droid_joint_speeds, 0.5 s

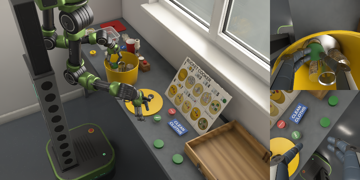R joints 62 -18 121 44 -93 75, 311 -468 959, 25 -27 -93, -75 -66 -1, 66, tips 0 -42 146, 12 41 147, -12 41 147. L joints -29 -18 117 -15 -62 -157, 384 82 921, 0 0 -100, 99 -14 0, 21, tips 0 20 147, 12 -19 148, -12 -19 148. Torso joints 754. Base. Camera -252 -1405 2152, 35 65 -68, 88 -48 -1

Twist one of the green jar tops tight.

[0.00, 0.00, 0.00, 0.00, 0.00, 0.00, 0.48, 0.000, 0.000, 0.000, 0.000, 0.000, 0.000, 0.000, 0.000, 0.000, -0.26, 0.26, -0.22, -0.80, -1.05, 1.76, 0.86, 0.000, -0.008, -0.003, 0.000, 0.005, -0.002, 0.000, 0.005, -0.002, 0.001, 0.000, 0.000, 0.000]
